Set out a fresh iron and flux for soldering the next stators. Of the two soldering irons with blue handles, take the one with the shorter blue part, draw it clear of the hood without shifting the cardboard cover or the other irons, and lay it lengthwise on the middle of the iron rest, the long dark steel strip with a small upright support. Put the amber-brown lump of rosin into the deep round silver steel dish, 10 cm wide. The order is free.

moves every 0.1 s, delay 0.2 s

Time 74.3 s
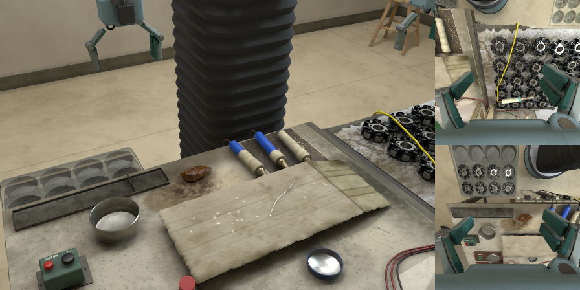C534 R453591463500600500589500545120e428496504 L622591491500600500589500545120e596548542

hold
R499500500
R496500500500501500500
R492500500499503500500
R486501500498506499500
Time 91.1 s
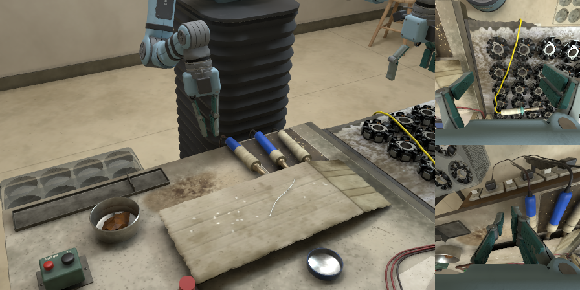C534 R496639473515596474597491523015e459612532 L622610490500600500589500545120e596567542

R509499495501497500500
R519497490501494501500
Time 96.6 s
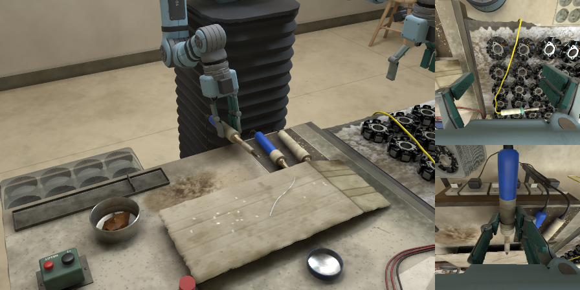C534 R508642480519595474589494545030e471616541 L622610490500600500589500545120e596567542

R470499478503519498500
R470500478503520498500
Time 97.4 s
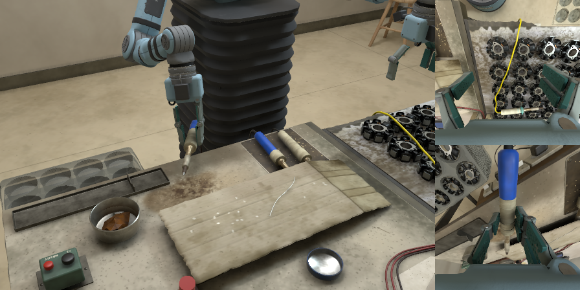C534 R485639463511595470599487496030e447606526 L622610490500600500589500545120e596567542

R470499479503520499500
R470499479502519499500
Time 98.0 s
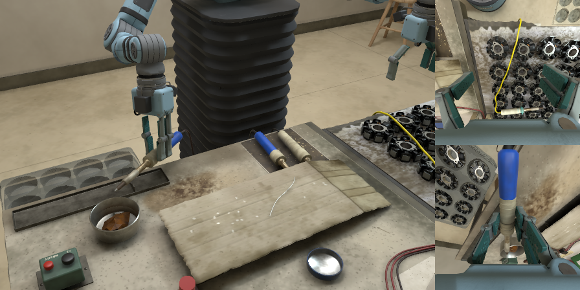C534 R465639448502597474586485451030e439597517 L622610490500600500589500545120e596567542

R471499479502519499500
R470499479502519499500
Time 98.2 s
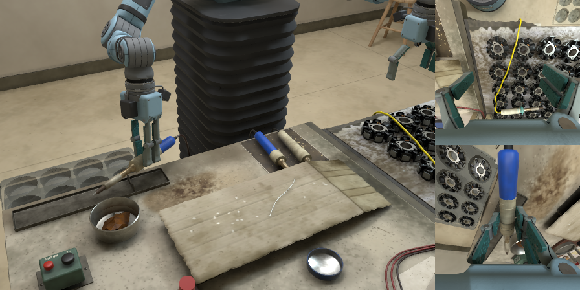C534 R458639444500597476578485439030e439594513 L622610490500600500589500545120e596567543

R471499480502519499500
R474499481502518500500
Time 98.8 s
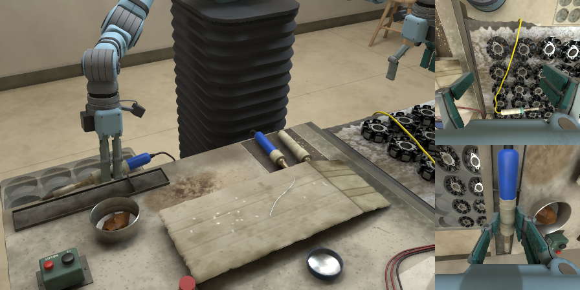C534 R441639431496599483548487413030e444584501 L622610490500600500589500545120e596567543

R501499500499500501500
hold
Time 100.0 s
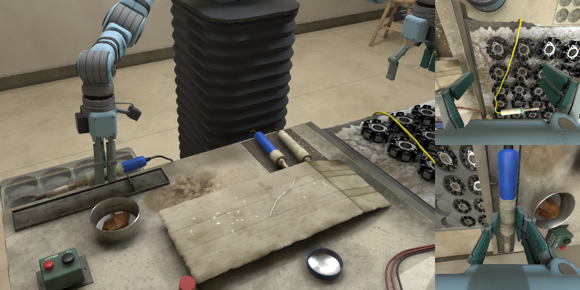C534 R439639430494598484544488411030e445582500 L622610490500600500589500545120e596567542

hold
hold
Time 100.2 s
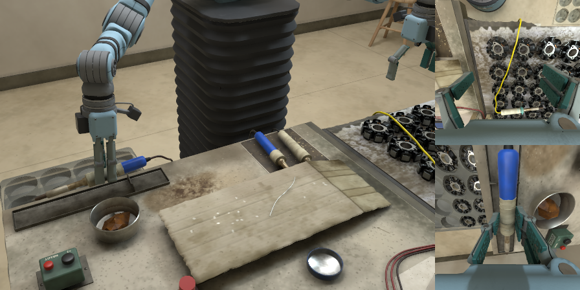C534 R439639430494598484544488411030e445582500 L622610490500600500589500545120e596567542

hold
R500505500
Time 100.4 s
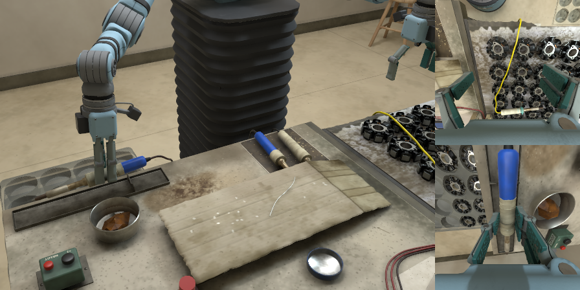C534 R439639430494598484544488411030e445582500 L622610490500600500589500545120e596567542

R500510500
R500513500
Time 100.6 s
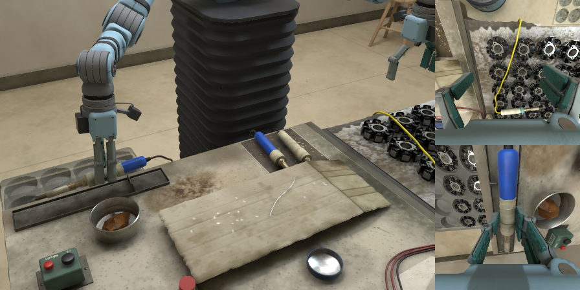C534 R439639430494598484544488411030e445582500 L622610490500600500589500545120e596567542

R500513500
R500512501
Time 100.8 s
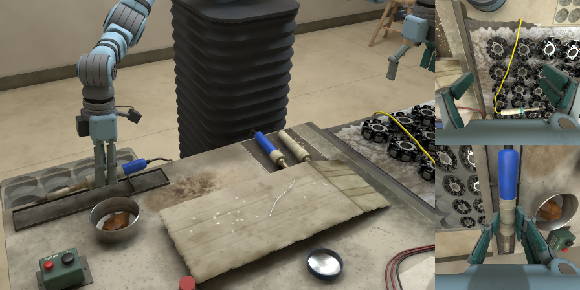C534 R439642430494599484544488411030e446582499 L622610490500600500589500545120e596567542

R501511501
R500507501
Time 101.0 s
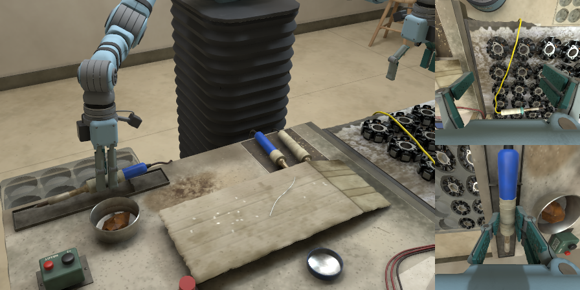C534 R439645430495599484544488411030e447583499 L622610490500600500589500545120e596567542

R500502500
hold
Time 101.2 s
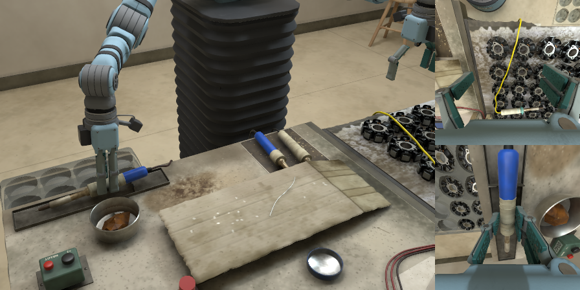C534 R439647430494599484544488411030e447583499 L622610490500600500589500545120e596567542

hold
hold
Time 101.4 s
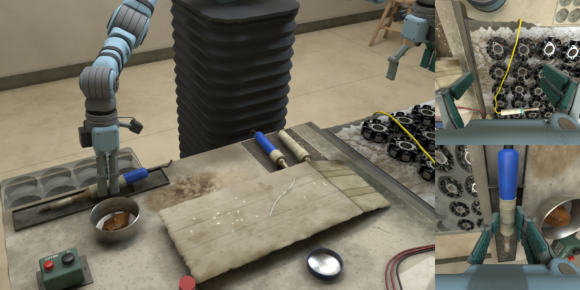C534 R439648430494598483544488411030e447583499 L622610491500600500589500545120e596567542

hold
hold
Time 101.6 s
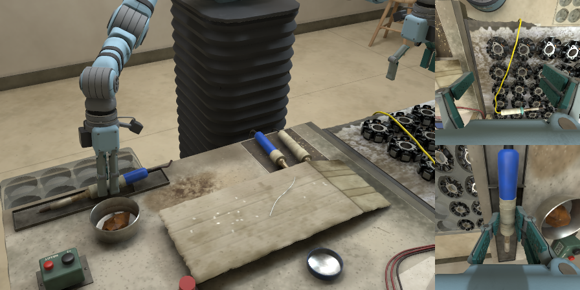C534 R439648430494598484544488411030e448583499 L622610490500600500589500545120e596567542

R500499500500500500513
R500500500
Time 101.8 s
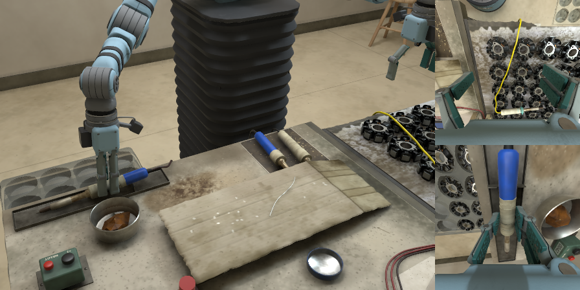C534 R439648430494598484544488411030e448583499 L622610490500600500589500545120e596567542

hold
hold
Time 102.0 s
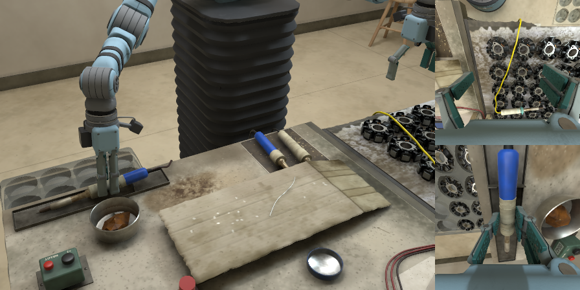C534 R439648430494598484544488411033e448583499 L622610490500600500589500545120e596567542

hold
R500494500
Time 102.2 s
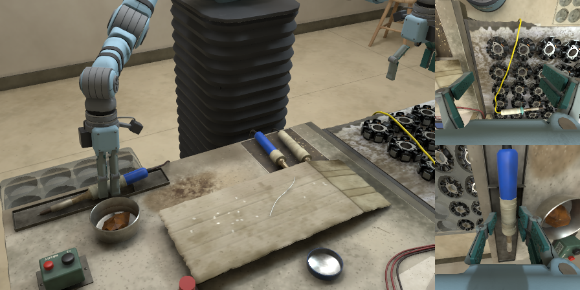C534 R439648430494598484544488411043e448583499 L622610490500600500589500545120e596567542

R500486500
R500476501
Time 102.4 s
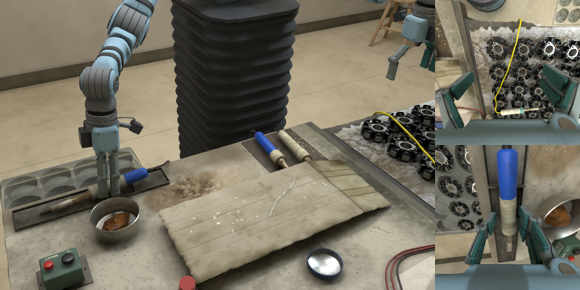C534 R439648430494598484544488411043e448583499 L622610490500600500589500545120e596567542

R501469503
R502463508
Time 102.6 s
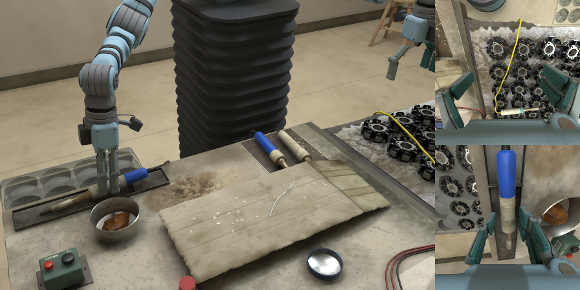C534 R439645430494598483544488411043e447583499 L622610490500600500589500545120e596567542

R504462516
R505464521
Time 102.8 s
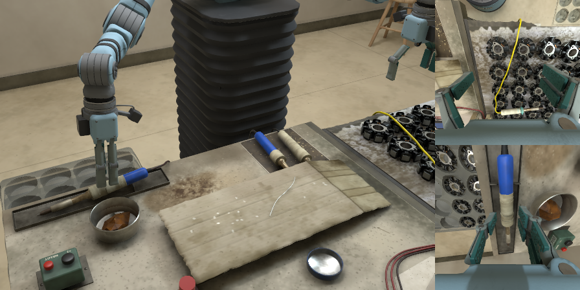C534 R439639430494598483544487411043e444583500 L622610490500600500589500545120e596567542

R504467523
R504473520
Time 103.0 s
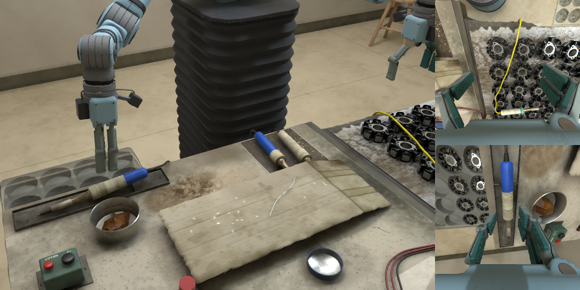C534 R440630433494598483544487411043e439583503 L622610490500600500589500545120e596567542

R503481514
R502489508
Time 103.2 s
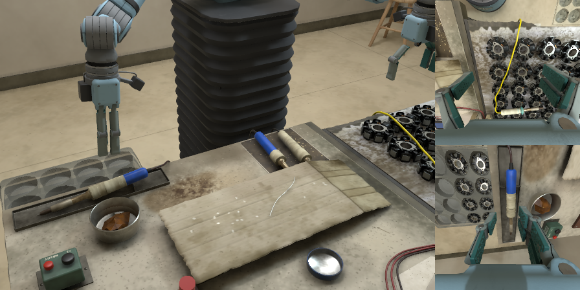C534 R441623438494598482544487411043e434582506 L622610490500600500589500545120e596566542

hold
hold
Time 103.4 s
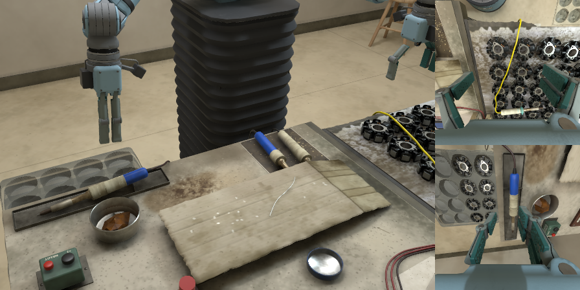C534 R442619441494598482544487411043e431581507 L622610491500600500589500545120e596567542

hold
hold
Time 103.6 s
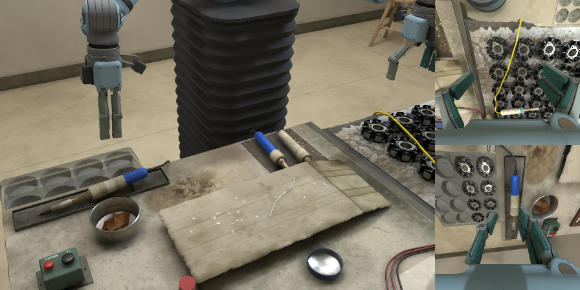C534 R442618442494598483544487411043e430580507 L622610491500600500589500545120e596567542

hold
hold
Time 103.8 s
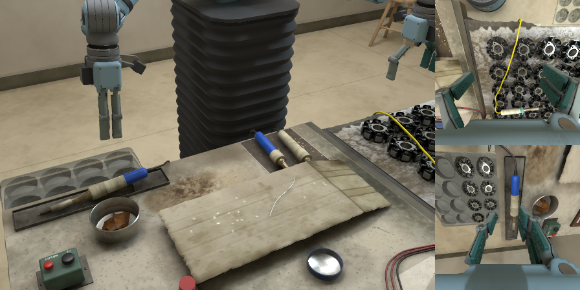C534 R442618442494598483544488411043e431580507 L622610490500600500589500545120e596567542

hold
hold
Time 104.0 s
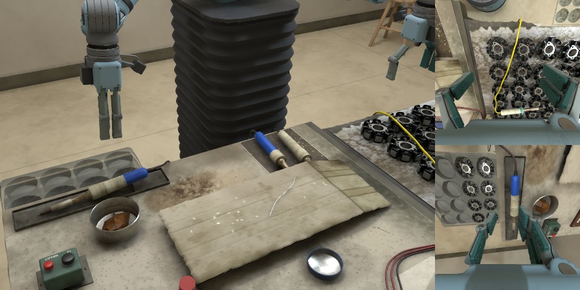C534 R442618442494598484544488411043e431580507 L622610490500600500589500545120e596567542

hold
hold
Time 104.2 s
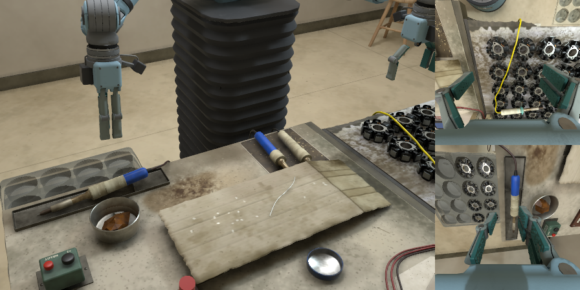C534 R442618442494598484544488411043e431580507 L622610490500600500589500545120e596567542

hold
hold
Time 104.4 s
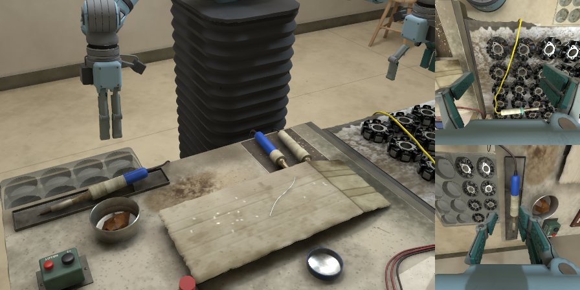C534 R442618442494598484544488411043e431580507 L622610490500600500589500545120e596567542

hold
hold
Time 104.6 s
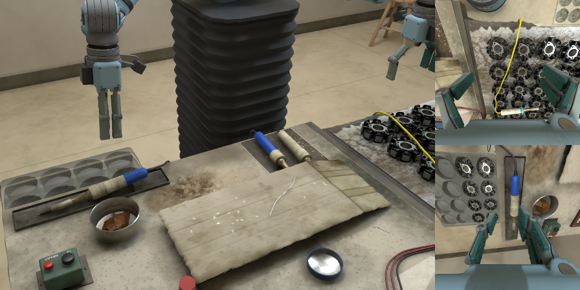C534 R442618442494598484544488411043e431580507 L622610490500600500589500545120e596567542

hold
hold
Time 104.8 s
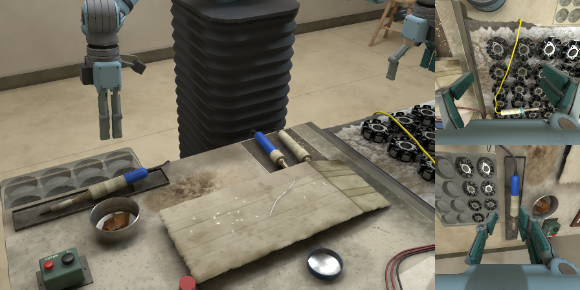C534 R442618442494598484544488411043e431580507 L622610490500600500589500545120e596567542

hold
hold
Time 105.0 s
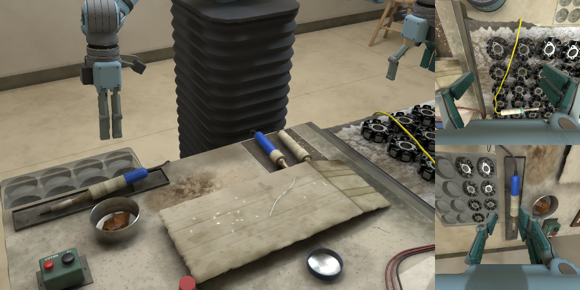C534 R442618442494598484544488411043e431580507 L622610490500600500589500545120e596567542

done
